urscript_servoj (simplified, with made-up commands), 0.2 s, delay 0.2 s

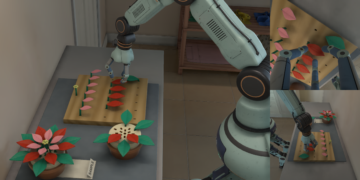R joints 33 36 93 15 38 135, 464 -299 88, 13 0 -99, -99 -2 -13, 45, tips 0 -31 147, 26 15 147, -26 15 147. Torso joints 254. Base. Camera 318 1021 976, 5 -81 -59, -100 -7 2
servoj([0.5829, 0.6295, 1.6265, 0.2602, 0.6592, 2.3550])
rq_move(174)
set_thumb([0.000, -0.031, 0.147])
set_index([0.026, 0.015, 0.147])
set_middle([-0.026, 0.015, 0.147])
set_torso([0.254])
set_base([0.000, 0.000, 0.0000])

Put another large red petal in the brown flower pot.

servoj([0.5737, 0.6620, 1.6191, 0.2607, 0.6337, 2.3621])
rq_move(173)
